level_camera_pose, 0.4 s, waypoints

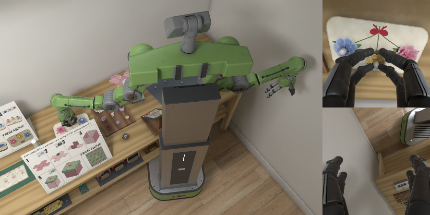R 718 1328 962, 1 100 0, -99 1 -12, 126, tips 18 -74 147, 18 74 147, -18 74 147, -18 -74 147. L -584 1542 873, 0 100 0, -85 0 -53, 8, tips 18 12 146, 18 -12 146, -18 -12 147, -18 12 147. Base. Camera 1602, 0 84 54, 100 0 0
R680832490501600500401501488126t500500500i500500500m500500500r500500500 L354885468500600500415500447008t500500500i500500500m500500500r500500500 B500500500

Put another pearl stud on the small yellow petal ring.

R680832490500600500401500488126 L354886468500600500415500447008t500501500m500502499r500498499
